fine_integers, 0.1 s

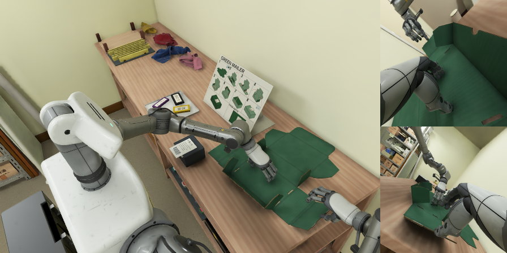R 629 -253 90, 4 58 -81, 6 81 59, 56, tips 12 8 134, 25 79 135, 6 80 135, -12 82 131. L 642 16 17, 18 -2 -98, -2 100 -2, 80, tips 11 -3 133, 25 -102 134, 7 -96 135, -11 -97 131. Base. Camera 48 -454 1016, 37 64 -68, 79 -60 -13
62871,-25281,8978,1087,29645,9577,5582,1156,772,13402,2491,7926,13538,633,8024,13522,-1152,8199,13132,64246,1589,1749,-317,29614,-263,8004,1082,-282,13331,2480,-10197,13405,658,-9615,13508,-1119,-9678,13130,0,0,0

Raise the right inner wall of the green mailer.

63048,-22581,9410,887,29588,9965,3612,1350,2554,13321,2491,7679,13438,635,7911,13524,-1121,7593,13131,64230,2018,-113,-421,29682,263,6483,1134,-692,13419,2440,-9562,13491,655,-9567,13511,-1115,-9633,13130,4,11,5
